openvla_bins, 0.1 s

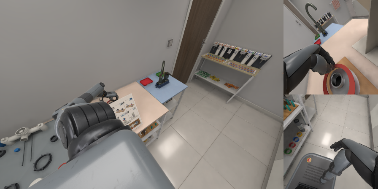R 152 722 669, -52 53 67, 78 -3 63, 96, tips 17 -13 122, 29 106 123, 6 107 125, -18 107 121. L -257 63 929, 11 65 75, -81 49 -31, 0, tips 17 -41 123, 24 -52 124, 6 -53 125, -13 -42 57. Base. Head 54 46. Camera 1619, 0 -70 -72

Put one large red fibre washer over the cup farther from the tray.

128 128 128 128 128 128 255 128 128 128 128 128 128 128 128 128 128 128 128 128 129 130 128 128 128 0 128 128 128 128 128 128 128 128 128 128 128 128 128 128 128 128 128
